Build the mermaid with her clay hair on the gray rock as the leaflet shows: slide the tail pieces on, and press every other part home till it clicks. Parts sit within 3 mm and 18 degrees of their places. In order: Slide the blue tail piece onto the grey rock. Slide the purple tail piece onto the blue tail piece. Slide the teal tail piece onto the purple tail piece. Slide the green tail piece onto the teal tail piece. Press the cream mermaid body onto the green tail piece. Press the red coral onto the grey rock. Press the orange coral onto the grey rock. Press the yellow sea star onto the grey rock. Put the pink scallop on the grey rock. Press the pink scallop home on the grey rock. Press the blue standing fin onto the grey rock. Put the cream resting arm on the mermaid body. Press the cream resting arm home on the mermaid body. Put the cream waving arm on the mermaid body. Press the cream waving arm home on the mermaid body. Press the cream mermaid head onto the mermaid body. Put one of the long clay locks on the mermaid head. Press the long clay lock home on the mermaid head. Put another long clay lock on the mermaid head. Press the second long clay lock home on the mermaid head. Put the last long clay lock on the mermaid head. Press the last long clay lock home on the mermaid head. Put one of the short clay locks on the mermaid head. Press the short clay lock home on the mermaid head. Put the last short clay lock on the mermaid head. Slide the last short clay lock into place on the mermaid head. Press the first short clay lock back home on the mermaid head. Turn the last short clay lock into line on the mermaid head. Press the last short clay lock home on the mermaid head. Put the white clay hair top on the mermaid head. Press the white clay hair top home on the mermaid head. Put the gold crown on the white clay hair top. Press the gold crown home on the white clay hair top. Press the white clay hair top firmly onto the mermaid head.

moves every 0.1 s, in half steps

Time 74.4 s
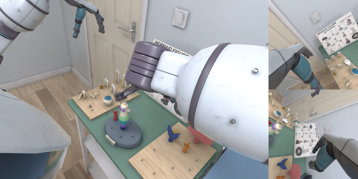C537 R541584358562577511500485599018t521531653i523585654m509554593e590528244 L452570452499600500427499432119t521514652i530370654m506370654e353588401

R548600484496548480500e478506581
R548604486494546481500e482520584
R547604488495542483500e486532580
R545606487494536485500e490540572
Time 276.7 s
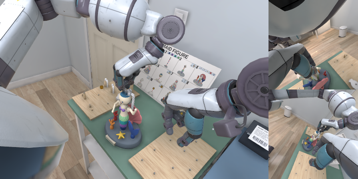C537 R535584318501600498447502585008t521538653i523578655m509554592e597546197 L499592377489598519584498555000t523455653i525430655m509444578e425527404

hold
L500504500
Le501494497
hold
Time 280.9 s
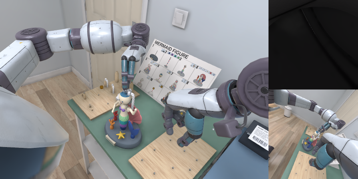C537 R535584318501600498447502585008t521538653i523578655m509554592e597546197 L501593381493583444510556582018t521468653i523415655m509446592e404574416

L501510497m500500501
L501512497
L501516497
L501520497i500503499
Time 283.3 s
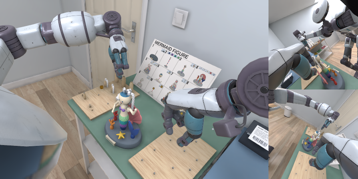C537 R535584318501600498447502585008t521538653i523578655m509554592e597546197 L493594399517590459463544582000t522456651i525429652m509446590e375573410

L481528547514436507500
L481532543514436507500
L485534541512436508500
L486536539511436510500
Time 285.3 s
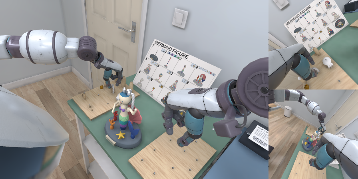C537 R535584318501600498447502585008t521538653i523578655m509554592e597546197 L483633436501600501418501443010t521464654i524420655m508446592e348576398

hold
hold
L499506503
L499512503
L499514503
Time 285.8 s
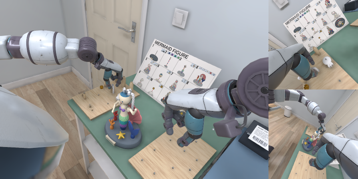C537 R535584318501600498447502585008t521538653i523578655m509554592e597546197 L482635436500600501418501443010t521464654i524420655m508446592e348577398

L500512500
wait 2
L500500500
hold
Lt500497500i500502500
Lt500494500i500506500
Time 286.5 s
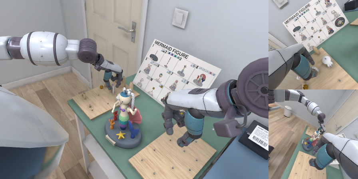C537 R535584318501600498447502585008t521538653i523578655m509554592e597546197 L482636436500600501418501443010t521463654i524420655m508446592e348577398

Lt500494500
Lt500494500i500506500
Lt500494500i501506500
Lt500495500i501506500
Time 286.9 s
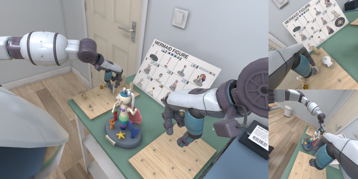C537 R535584318501600498447502585008t521538653i523578655m509554592e597546197 L482636436500600501418501443000t521456654i524427655m508446592e348577398

Lt500499499i500502499
Lt501495498i501505498m501500499
Lt501491497i501509497m501500496
Lt501488496i502511496
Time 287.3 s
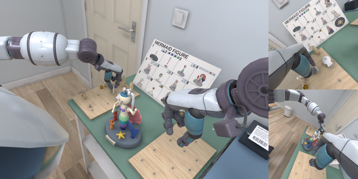C537 R535584318501600498447502585008t521538653i523578655m509554592e597546197 L482636436500600501418501443000t521455653i524429655m509446591e348577398

L500498500i502510497m500500496
L500488500m500500496
L498474496500502500500m500500496
L493464479500514500500i501510497m500500496
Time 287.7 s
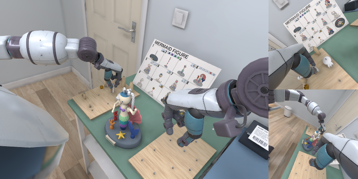C537 R535584318501600498447502585008t521538653i523578655m509554592e597546197 L482634436500600501418501443000t521454653i525429655m509446586e348577398

L487458460500530500500
L483450446499546498500t502490497m500500496
L484446442499558498500
L485448441500564500500
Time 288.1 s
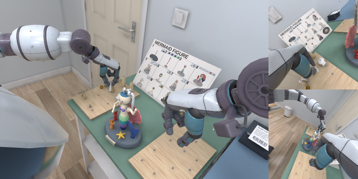C537 R535584318501600498447502585008t521538653i523578655m509554592e597546197 L479624426502600501405502470000t520454653i524429655m509446581e342576394

L489452444498564501500t503490497m500499498
L492456447498566501500
L493460449497566499500
L495462448496566500500
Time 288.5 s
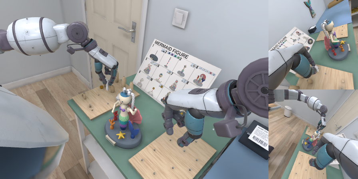C537 R535584318501600498447502585008t521538653i523578655m509554592e597546197 L477615414502600501401502516000t521454653i524429655m509445580e343575394

L497464447496566502500
Re500500500 L499466448498566501500e540484526
L502468449498566501500e545482529
L504466448496566502500e555482533
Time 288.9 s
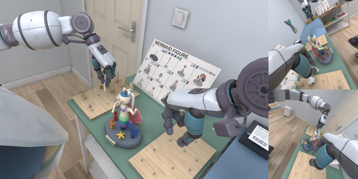C537 R535584318501600498447502585008t521538653i523578655m509554592e597546197 L477607404503600500419503559000t521454653i524429655m509445580e349573399

L508466447497566503500e565484535
L512464447499566503500e570482537
L516464445499566503500e576478535
L521466443499566503500e586478537
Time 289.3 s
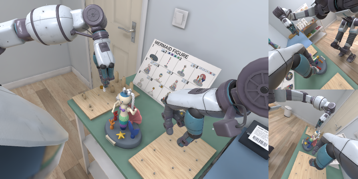C537 R535584318501600498447502585008t521538653i523578655m509554592e598546197 L478600393502600498454503589000t521454653i524429655m509445580e362569405

L527464442499566503500e596478537
L536466443497564503500e602474534
L543468442499560503500e611472530
L545476448499548503500e597476523
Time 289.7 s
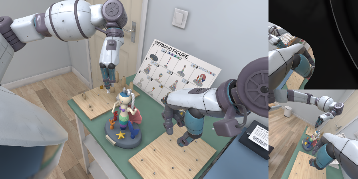C537 R535584318501600498447502585008t521538653i523578655m509554592e597546197 L485592381500600497498503600000t521454653i524429655m509445580e382564412

L541482458499536503500
L528488473499522503500
L515496485500512500500
L507498495
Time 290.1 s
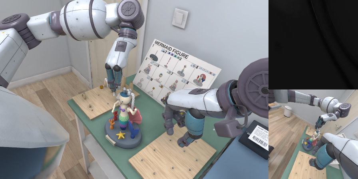C537 R535584318501600498447502585008t521538653i523578655m509554592e598546197 L491590374499600497517503599000t521454653i524429655m509445580e395562414

L504500498500502500500t504490497m500499499
L502500499
hold
hold
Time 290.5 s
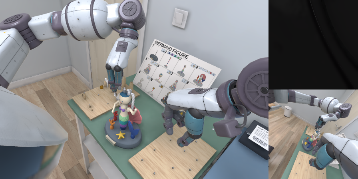C537 R535584318501600498447502585008t521538653i523578655m509554592e597546197 L492590374499600497517503598000t522455653i524429655m509444579e396562414

hold
hold
L504502498501500502500
L510502498504500505500
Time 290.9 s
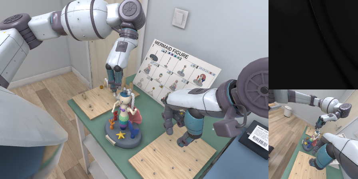C537 R535584318501600498447502585008t521538653i523578655m509554592e597546197 L492590374498600497517503598000t522455653i524429655m509444579e396562414

L513504499505500507500
L512504497504500505500
L507506497503500503500
L502508499
